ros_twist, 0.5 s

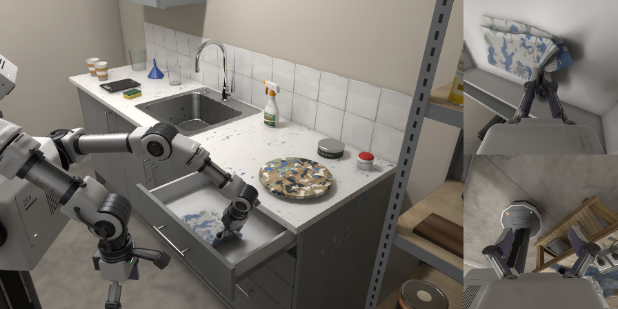R 470 -285 1059, 0 0 -100, 0 -100 0, 96. L 633 224 827, -31 31 -90, 63 -64 -44, 4. Camera 754 -840 1727, -8 87 -48, 100 9 -1

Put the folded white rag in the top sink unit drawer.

right_twist: {linear: {x: 0.001, y: 0.000, z: -0.001}, angular: {x: 0.00, y: 0.00, z: 0.00}}
right_gripper: {position: 0.096}
left_twist: {linear: {x: 0.023, y: -0.025, z: -0.068}, angular: {x: -0.05, y: -0.05, z: 0.00}}
left_gripper: {position: 0.000}
